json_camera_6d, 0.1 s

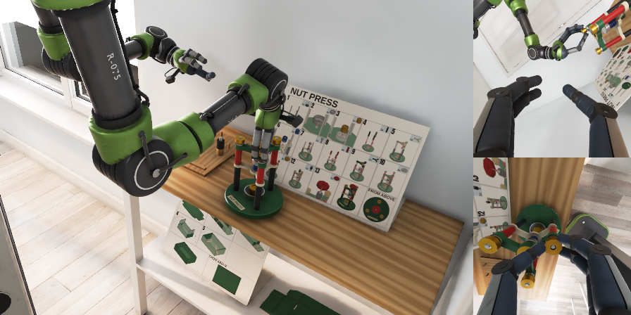R 68 -10 1068, -7 84 54, -33 49 -80, 17, tips 0 -17 145, 12 16 146, -12 17 146. L -88 -252 1202, 59 34 -73, 56 48 68, 32, tips 0 25 146, 12 -24 147, -12 -24 147. Base. Camera 770, 7 -84 -55
{"right": {"position": [0.068, -0.010, 1.068], "rotation": [0.940, 0.237, -0.244, -0.333, 0.492, -0.805], "gripper": 0.017, "thumb": [0.000, -0.017, 0.145], "index": [0.012, 0.016, 0.146], "middle": [-0.012, 0.017, 0.146]}, "left": {"position": [-0.088, -0.252, 1.202], "rotation": [-0.581, 0.808, -0.096, 0.559, 0.482, 0.675], "gripper": 0.032, "thumb": [0.000, 0.025, 0.146], "index": [0.012, -0.024, 0.147], "middle": [-0.012, -0.024, 0.147]}, "base": [0.000, 0.000, 0.000]}

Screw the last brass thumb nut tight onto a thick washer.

{"right": {"position": [0.068, -0.011, 1.068], "rotation": [0.862, 0.323, -0.390, -0.502, 0.447, -0.740], "gripper": 0.002, "thumb": [0.000, -0.004, 0.139], "index": [0.012, 0.006, 0.142], "middle": [-0.012, 0.007, 0.143]}, "left": {"position": [-0.088, -0.252, 1.201], "rotation": [-0.581, 0.808, -0.095, 0.558, 0.481, 0.676], "gripper": 0.032, "thumb": [0.000, 0.025, 0.146], "index": [0.012, -0.024, 0.147], "middle": [-0.012, -0.024, 0.147]}, "base": [0.000, 0.000, 0.000]}
